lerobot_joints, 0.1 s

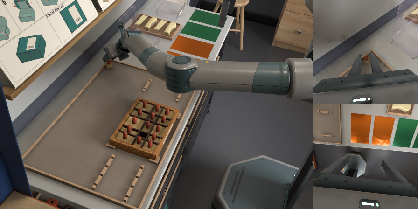R joints 105 45 -84 122 -72 98 -101, 482 -203 261, 0 0 -100, 0 -100 0, 128. L joints 82 20 -94 60 74 -38 18, 907 73 60, 59 -34 -73, -50 -87 0, 29. Torso joints 642. Base. Camera 251 1202 953, 25 -70 -66, -91 -40 8
{"right_j1.pos": 105.1, "right_j2.pos": 45.4, "right_j3.pos": -84.2, "right_j4.pos": 122.5, "right_j5.pos": -72.2, "right_j6.pos": 98.1, "right_j7.pos": -101.1, "right_grip.pos": 100, "left_j1.pos": 81.6, "left_j2.pos": 19.9, "left_j3.pos": -94.5, "left_j4.pos": 60.5, "left_j5.pos": 73.8, "left_j6.pos": -37.9, "left_j7.pos": 18.3, "left_grip.pos": 23, "t1.pos": 642.2, "forward.pos": 0.0, "left.pos": 0.0, "turn_left.pos": 0.0}

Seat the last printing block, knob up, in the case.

{"right_j1.pos": 105.1, "right_j2.pos": 45.4, "right_j3.pos": -84.2, "right_j4.pos": 122.5, "right_j5.pos": -72.2, "right_j6.pos": 98.0, "right_j7.pos": -101.1, "right_grip.pos": 100, "left_j1.pos": 81.2, "left_j2.pos": 19.7, "left_j3.pos": -94.4, "left_j4.pos": 60.1, "left_j5.pos": 73.6, "left_j6.pos": -37.5, "left_j7.pos": 18.2, "left_grip.pos": 23, "t1.pos": 642.2, "forward.pos": 0.0, "left.pos": 0.0, "turn_left.pos": 0.0}
